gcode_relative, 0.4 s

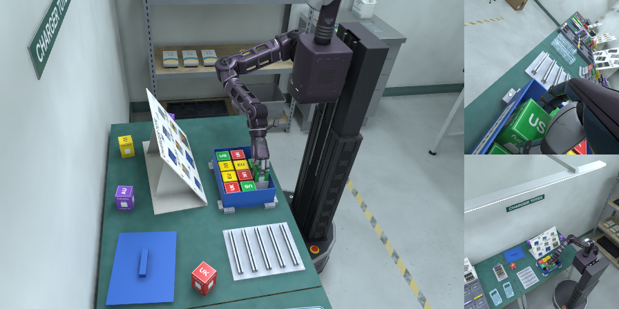R 297 227 110, 1 1 -100, 1 100 1, 46, tips 14 8 104, 21 66 105, 4 66 105, -8 36 47, -18 35 43. Base. Camera 650 1153 998, -19 -74 -65, -98 20 6

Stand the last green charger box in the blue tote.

G91 G1 X0.9 Y-0.3 Z-15.2 A0.0 B0.0 C0.0 S33.4
M100 (thumb) 0.2 -27.0 5.0
M100 (index) 0.3 13.0 2.0
M100 (middle) 0.3 13.7 3.1
